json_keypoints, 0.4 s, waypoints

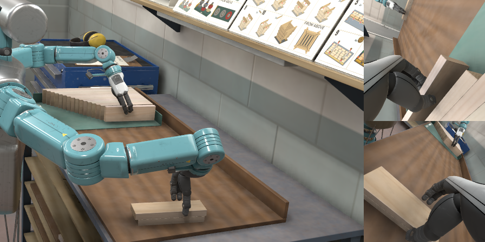R 477 -497 56, 0 0 -100, 13 99 0, 69, tips 15 5 124, 21 88 126, 4 88 125. L 590 253 68, 37 1 -93, -1 100 1, 12, tips 15 -31 124, 21 -57 125, 4 -58 125. Base. Camera -123 -1660 696, 42 85 -31, 90 -42 10
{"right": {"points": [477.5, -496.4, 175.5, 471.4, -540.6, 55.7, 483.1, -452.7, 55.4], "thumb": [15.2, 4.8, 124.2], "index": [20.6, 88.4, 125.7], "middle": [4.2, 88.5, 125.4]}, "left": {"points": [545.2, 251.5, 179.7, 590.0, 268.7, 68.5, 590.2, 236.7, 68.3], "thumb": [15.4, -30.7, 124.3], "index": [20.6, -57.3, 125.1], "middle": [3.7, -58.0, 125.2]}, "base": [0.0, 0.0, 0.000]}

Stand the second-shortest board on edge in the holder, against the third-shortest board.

{"right": {"points": [477.5, -495.9, 166.6, 471.7, -539.9, 46.6, 483.5, -452.3, 46.5], "thumb": [15.0, 5.0, 124.2], "index": [20.6, 88.2, 125.7], "middle": [4.4, 89.2, 125.4]}, "left": {"points": [554.2, 252.2, 171.6, 599.9, 263.4, 60.8, 600.0, 243.3, 60.6], "thumb": [16.4, -46.8, 119.3], "index": [20.1, -46.6, 121.2], "middle": [4.1, -52.5, 122.9]}, "base": [0.1, 0.0, 0.000]}
